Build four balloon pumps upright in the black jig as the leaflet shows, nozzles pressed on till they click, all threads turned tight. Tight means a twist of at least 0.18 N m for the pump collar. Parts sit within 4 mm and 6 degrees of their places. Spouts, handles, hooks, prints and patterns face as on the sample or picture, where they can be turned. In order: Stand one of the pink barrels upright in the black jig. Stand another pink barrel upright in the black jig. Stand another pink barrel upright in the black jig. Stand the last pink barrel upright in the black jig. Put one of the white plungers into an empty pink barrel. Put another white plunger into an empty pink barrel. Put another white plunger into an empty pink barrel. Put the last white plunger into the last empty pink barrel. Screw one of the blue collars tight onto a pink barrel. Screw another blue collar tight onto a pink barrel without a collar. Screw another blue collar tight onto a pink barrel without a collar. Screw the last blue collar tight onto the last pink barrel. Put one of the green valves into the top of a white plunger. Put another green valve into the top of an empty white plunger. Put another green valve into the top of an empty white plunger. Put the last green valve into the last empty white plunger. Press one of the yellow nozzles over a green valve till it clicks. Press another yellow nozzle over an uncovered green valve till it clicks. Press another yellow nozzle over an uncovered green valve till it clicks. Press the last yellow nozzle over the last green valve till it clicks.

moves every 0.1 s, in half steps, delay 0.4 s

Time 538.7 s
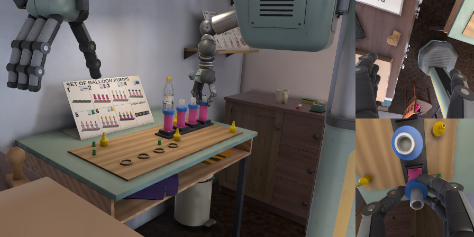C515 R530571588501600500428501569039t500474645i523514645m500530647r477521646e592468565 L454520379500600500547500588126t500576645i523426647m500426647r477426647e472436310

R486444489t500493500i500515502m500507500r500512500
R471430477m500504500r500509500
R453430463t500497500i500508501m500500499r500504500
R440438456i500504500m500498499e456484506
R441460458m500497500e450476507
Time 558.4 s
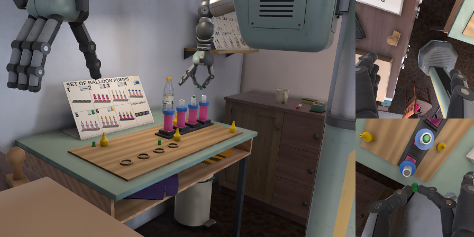C515 R528553593499600500400499509007t500487645i523592638m500512646r477591637e592456565 L454520379500600500547500588126t500576645i523426647m500426647r477426647e472436310

hold
R502498499
hold
hold
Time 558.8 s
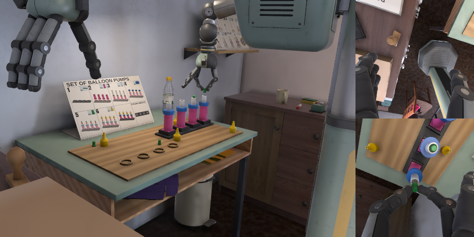C515 R530556589500600500401500516007t500487645i523592638m500512646r477591637e594457565 L454520379500600500547500588126t500576645i523426647m500426647r477426647e472436310

R499502498501502502500
R499506498
R502510499499500503500
R502510499
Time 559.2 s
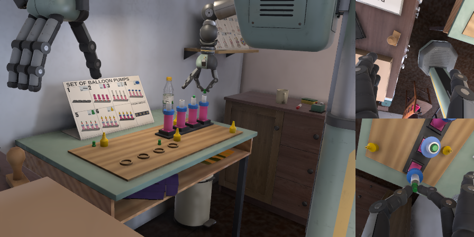C515 R531557589500600500401500516007t500487645i523592638m500512646r477591637e594457565 L454520379500600500547500588126t500576645i523426647m500426647r477426647e472436310

R502510499
R501510497
R501508497
R500506500i500504497m500497499
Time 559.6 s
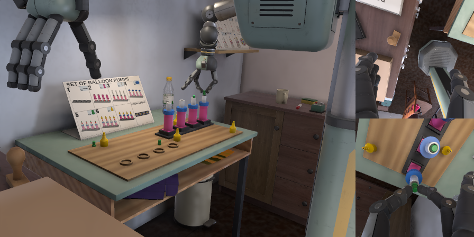C515 R530558589498600500401498516007t500487645i523592638m500512646r477591637e595458565 L454520379500600500547500588126t500576645i523426647m500426647r477426647e472436310

Rt500501500i500501499m500499500
R501500497t500499500i500501500m500501500
hold
Rt500499500i500501499m500501500
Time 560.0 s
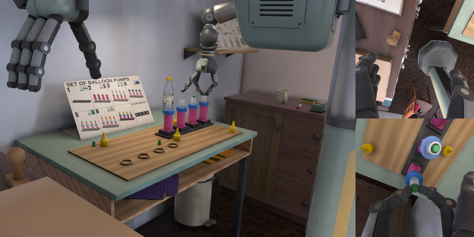C515 R530561589498600500401498516007t500487645i523592638m500512646r477591637e594458565 L454520379500600500547500588126t500576645i523426647m500426647r477426647e472436310

Rt500498500m500501500
Rt500496500m500503500
Rt500492500i500503498m500505500r500504498
Rt500492500i500507495r500507495
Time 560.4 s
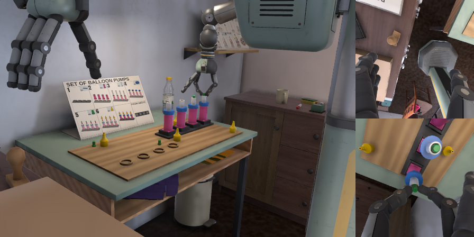C515 R530561589498600500401498516009t500487645i523591638m500513646r477591637e594459565 L454520379500600500547500588126t500576645i523426647m500426647r477426647e472436310

Rt500492500i500509493r500508494
Ri500507494r500506495
R502498499t500496500i500505496m500501500r500505496
hold
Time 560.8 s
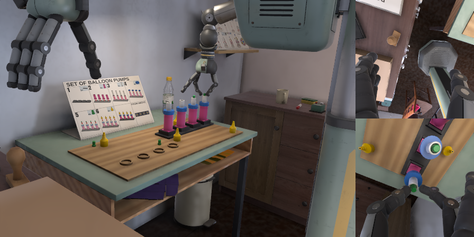C515 R530561589498600500401498516016t500482645i523593637m500516646r477594636e594459565 L454520379500600500547500588126t500576645i523426647m500426647r477426647e472436310

Rt500501500i500503497
Rt500503500r500501499
Ri500501499
hold
